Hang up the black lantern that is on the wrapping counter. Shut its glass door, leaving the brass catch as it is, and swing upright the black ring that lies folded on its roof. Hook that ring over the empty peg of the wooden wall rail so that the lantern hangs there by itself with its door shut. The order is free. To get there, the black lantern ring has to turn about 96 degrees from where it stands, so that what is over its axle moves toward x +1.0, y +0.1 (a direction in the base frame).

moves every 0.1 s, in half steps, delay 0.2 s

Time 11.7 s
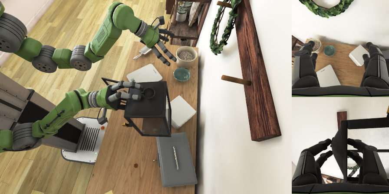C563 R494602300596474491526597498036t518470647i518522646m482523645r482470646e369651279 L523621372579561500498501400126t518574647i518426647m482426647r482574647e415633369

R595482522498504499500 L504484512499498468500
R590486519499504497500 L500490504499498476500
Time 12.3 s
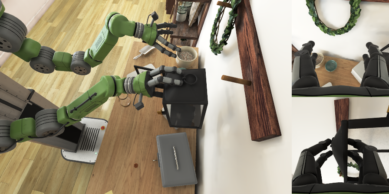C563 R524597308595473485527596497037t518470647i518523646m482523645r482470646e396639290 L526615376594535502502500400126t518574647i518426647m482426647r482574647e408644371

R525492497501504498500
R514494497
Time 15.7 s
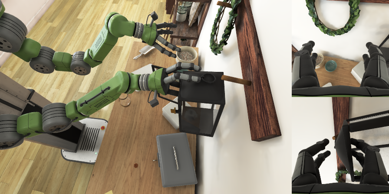C563 R535596308594472482527596495052t518464647i518532646m482536646r482463647e405633293 L526615376594534501502500400126t518574647i518426647m482426647r482574647e408644371

Ri500496500
Ri500487500 L497494498
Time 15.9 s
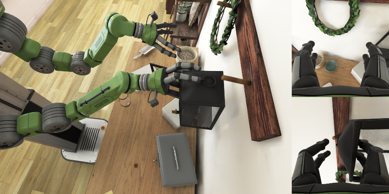C563 R535596308594472482527596495062t518464647i518542647m482538646r482463647e405633292 L526615376594534501502500400126t518574647i518426647m482426647r482574647e408644371

R489496498i500486499 L496486495500502507500
R482500498501500498500i500491499m500491499 L498474489500502514500
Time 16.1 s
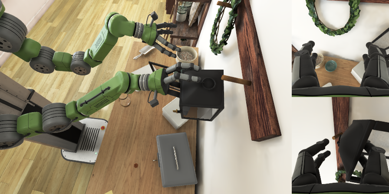C563 R535596308594472482527596495065t518464647i518544647m482537646r482463647e405633292 L526615376594534501502500400126t518574647i518426647m482426647r482574647e408644371

R472504499500500496500i500498500 L500456481499504521500
R463510503i500496500 L503446469497506527500
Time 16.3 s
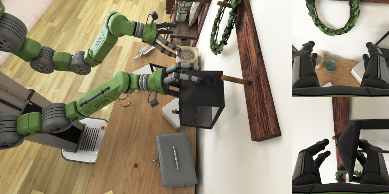C563 R534596308594472482527596495057t518464647i518536647m482537646r482463647e405634292 L526614376593536501501500400126t518574647i518426647m482426647r482574647e409643371

R452516505 L506438454498506529500
R443518504500500496500i500495499 L505442439498506529500
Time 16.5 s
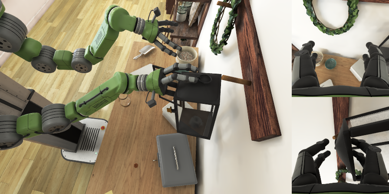C563 R532597308594472482528596495053t518464647i518533646m482538646r482463647e403636292 L526611374590543500500499400126t518574647i518426647m482426647r482574647e413637370

R434520503i500494499m500494499 L504450427499506528500
R431522504500500496500 L503462421499506528500
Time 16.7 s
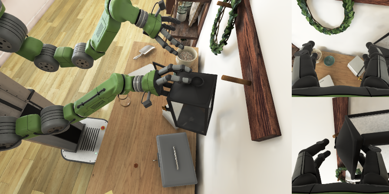C563 R528599309594471482528596495054t518464647i518533647m482536646r482463647e400639292 L527605370585552497498498400126t518574647i518426647m482426647r482574647e419627369

R433520505m500494499 L503474417499506528500
R438520504500500496500i500498500 L501484416499506528500
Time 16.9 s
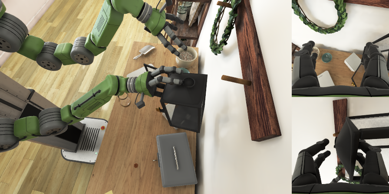C563 R522602310594470482529595495053t518464647i518533646m482535646r482463647e394644291 L528600363579561495496497400126t518574647i518426647m482426647r482574647e423617366

R446518504499500494500i500499500m500492499 L501494416499506528500
R456516503 L499500419497506527500
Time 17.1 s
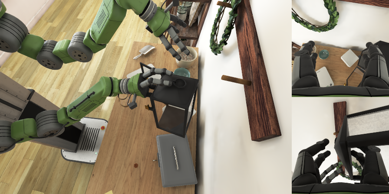C563 R515604310594470482530595495051t518464647i518530646m482536646r482463647e389648290 L529598354573568493494496400126t518574647i518426647m482426647r482574647e427607362

R466510502500502496500 L499506423497506527500
R473506502500500496500 L497510434497506527500
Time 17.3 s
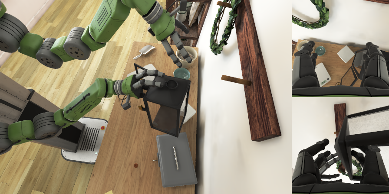C563 R509607311593468483531595495051t518464647i518531646m482536646r482463647e384651289 L529597345565576491492495400126t518574647i518426647m482426647r482574647e429599358

R480502502 L495510447499506528500
R486500500499500497500 L495508459497504527500
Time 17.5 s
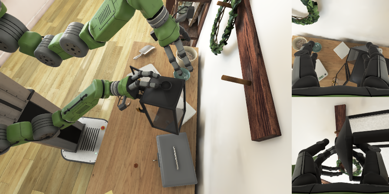C563 R505608311593467482532595495052t518464647i518532646m482535646r482463647e382653289 L529599337556582489491493401126t518574647i518426647m482426647r482574647e431591354

L494504472499504521500
L491500485499504513500
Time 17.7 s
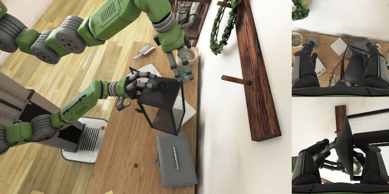C563 R504609311593467483533594495052t518464647i518532646m482535646r482463647e380655288 L529600331547587488490492401126t518574647i518426647m482426647r482574647e433583351

R496496500501500498500 L492498495498502506500
hold
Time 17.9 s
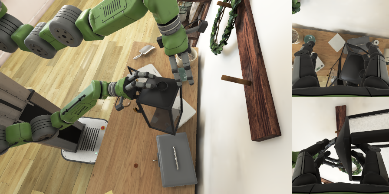C563 R503610311592466483533594494052t518464647i518532646m482535646r482463647e380655288 L529601328539591487489491401126t518574647i518426647m482426647r482574647e434574350

hold
hold
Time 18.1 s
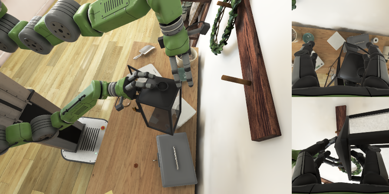C563 R503610311592466482534594494052t518464647i518532646m482535646r482463647e380655288 L529601327536592486489490401126t518574647i518426647m482426647r482574647e434570350

hold
hold
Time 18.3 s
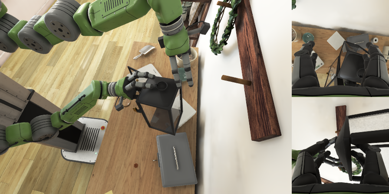C563 R503610311592466482534594495052t518464647i518532646m482535646r482463647e380655288 L529601327536592486489490401126t518574647i518426647m482426647r482574647e434570350

R498496499 L490500501
R497496501 L487500501
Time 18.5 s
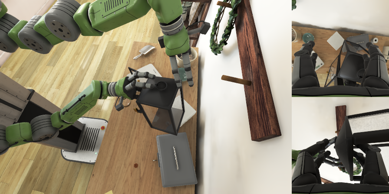C563 R503610311592466482534594495052t518464647i518532646m482535646r482463647e380655288 L529601327536592486489490401126t518574647i518426647m482426647r482574647e434570350

hold
hold
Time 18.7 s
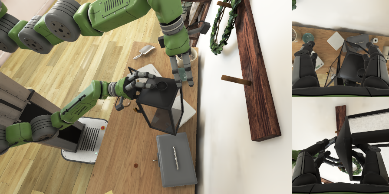C563 R503610311592466482534594495052t518464647i518532646m482535646r482463647e380655288 L529601327537592486489490401126t518574647i518426647m482426647r482574647e434571350

hold
R497496498500500496500e504496500 L488502497e504520498
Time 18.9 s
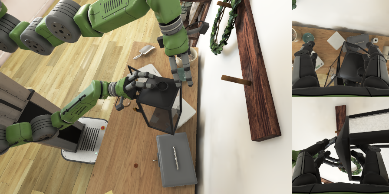C563 R503610312592466482534594495052t518464647i518532646m482535646r482463647e380655288 L529601327537592486489490401126t518574647i518426647m482426647r482574647e434571350

R496496500499500494500e504494500 L480506494e504538498
R496498500498500492500 L474510493
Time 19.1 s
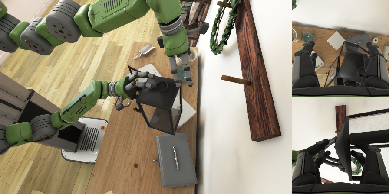C563 R503610312592466482534594495052t518464647i518532646m482535646r482463647e380655288 L529602327537592486489490401126t518574647i518426647m482426647r482574647e434571350

R494496498499500490500 L472510492
R494496498499500490500e506502502 L475508494e498530496
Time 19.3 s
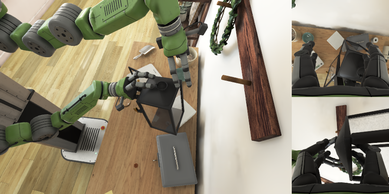C563 R503610312592464483535593494052t518464647i518532646m482535646r482463647e380655288 L527602327537592486489490401126t518574647i518426647m482426647r482574647e434576350

R494496498498500492500e504496500 L481504497e502522497
L487500499
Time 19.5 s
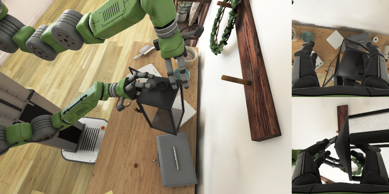C563 R503610312591461483538592494052t518464647i518532646m482535646r482463647e380655288 L525603326537592486489489401126t518574647i518426647m482426647r482574647e433580349

R497496498 L491500499
L494500498
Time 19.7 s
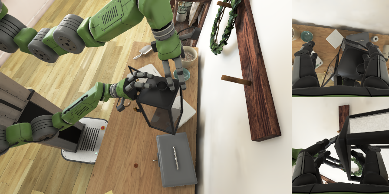C563 R502610312590459483541591493052t518464647i518532646m482535646r482463647e380655288 L524604326537592486489490401126t518574647i518426647m482426647r482574647e433583349

hold
hold
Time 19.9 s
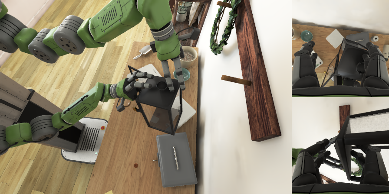C563 R502610312589458483541591493052t518464647i518532646m482535646r482463647e380655288 L523604325537592486489490401126t518574647i518426647m482426647r482574647e433583349

hold
L488498500
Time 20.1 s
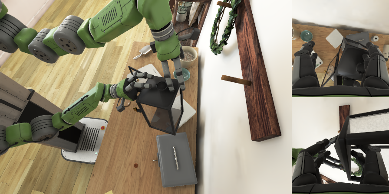C563 R503610312589458483541591493052t518464647i518532646m482535646r482463647e380655288 L523604325537592486489490401126t518574647i518426647m482426647r482574647e433583349

L483498501
L482496503
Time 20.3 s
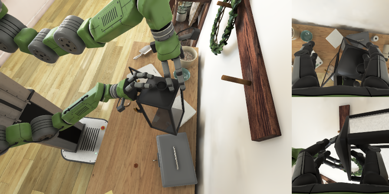C563 R503610312589458483541591493052t518464647i518532646m482535646r482463647e380655288 L523604325537592486489490401126t518574647i518426647m482426647r482574647e433583349

L483494504
L485490505
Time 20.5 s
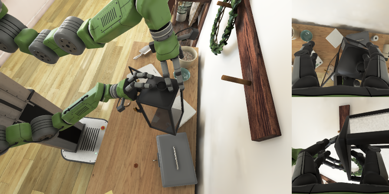C563 R503610312589458483541591493052t518464647i518532646m482535646r482463647e380655288 L522604325537592486489490401126t518574647i518426647m482426647r482574647e433584349

L488486504
L488484504
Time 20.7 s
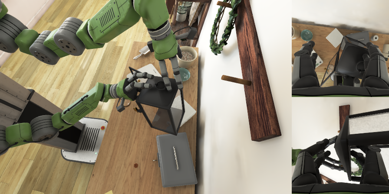C563 R502610312589458483541591493052t518464647i518531646m482535645r482463647e379655288 L521604326537592486489490401126t518574647i518426647m482426647r482574646e432585349

L487480506
L484480506
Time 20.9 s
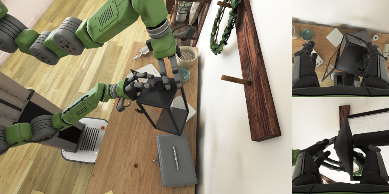C563 R502610312589458483541591493051t518464647i518531646m482535645r482463647e380655288 L520603326537592486489490401126t518574647i518426647m482426647r482574646e432585349

L481480507
L477482507
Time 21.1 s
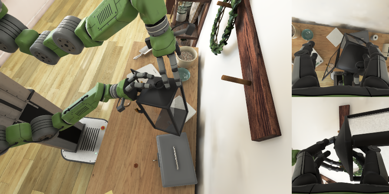C563 R503610312589458483541591493051t518464647i518531646m482535645r482463647e380655288 L519601327537592486489490401126t518574647i518426647m482426647r482575646e431584350

L475484510r500499501
L473490509r500498501
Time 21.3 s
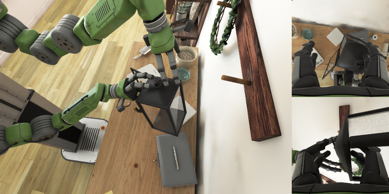C563 R502610312589458483541591493051t518464647i518531646m482535645r482463647e379655288 L518599328537592486489489401126t518574647i518426647m482426647r482575646e431583350

L473492509r500499500
L473494509
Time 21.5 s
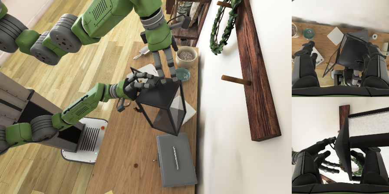C563 R502610312589458483541591493051t518464647i518531646m482535645r482463647e380655288 L516597329537592486489489401126t518574647i518426647m482426647r482575646e430583351

L476496508
L482498503r500501500
